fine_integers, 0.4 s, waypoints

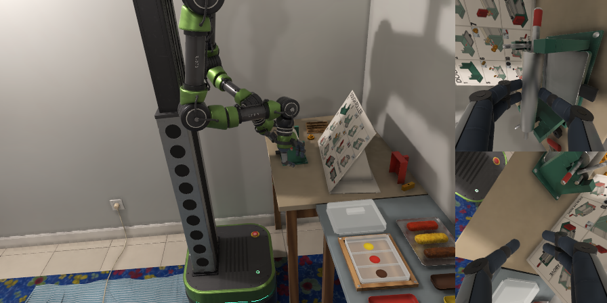R 353 -142 921, 34 24 -91, 65 64 41, 36, tips 0 -27 146, 12 26 146, -12 26 146. L 345 86 910, 83 8 -55, -56 10 -82, 22, tips 0 19 144, 12 -20 146, -12 -20 146. Base. Camera 187 -1308 1659, -8 86 -50, 99 2 -12
35273,-14241,92115,11299,26417,5380,3574,0,-2697,14561,1151,2582,14622,-1151,2590,14630,34496,8552,90968,-15520,16427,-7461,2190,0,1858,14396,1152,-2049,14572,-1152,-2035,14583,0,0,0

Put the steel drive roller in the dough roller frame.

35271,-14312,92044,11450,26313,5325,3501,0,-2626,14563,1152,2418,14588,-1152,2601,14624,34496,8552,89768,-16270,16210,-8532,820,0,-1454,12591,1151,1037,13075,-1152,1049,13047,6,9,0
